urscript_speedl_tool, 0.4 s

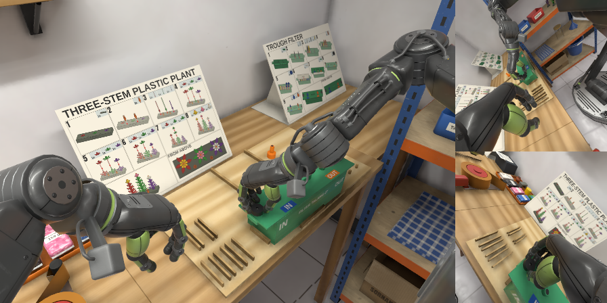R 65 505 470, 0 100 1, -91 -1 42, 16, tips 6 31 123, 22 62 125, 3 62 125, -12 57 122, -27 59 109. L -101 412 284, 1 100 0, -73 0 -68, 20, tips 15 -30 124, 24 -64 126, 6 -65 126, -10 -40 66, -21 -39 60. Base. Camera 614, 0 60 80, 100 0 0

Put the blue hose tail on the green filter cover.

speedl(in_tool([0.004, 0.004, 0.000, 0.00, 0.00, 1.00]), a=5) # right
rq_move(255) # right
set_thumb([0.000, 0.000, 0.000]) # right
set_index([0.000, -0.005, -0.002]) # right
set_middle([-0.001, 0.003, -0.002]) # right
set_ring([0.000, 0.000, 0.000]) # right
set_little([0.000, 0.000, 0.000]) # right
speedl(in_tool([0.000, 0.003, 0.001, 0.00, 0.00, 0.00]), a=5) # left
rq_move(203) # left
set_thumb([0.000, 0.000, 0.000]) # left
set_index([0.000, 0.000, 0.000]) # left
set_middle([0.000, 0.000, 0.000]) # left
set_ring([0.000, 0.000, 0.000]) # left
set_little([0.000, 0.000, 0.000]) # left
set_base([0.000, 0.000, 0.000])
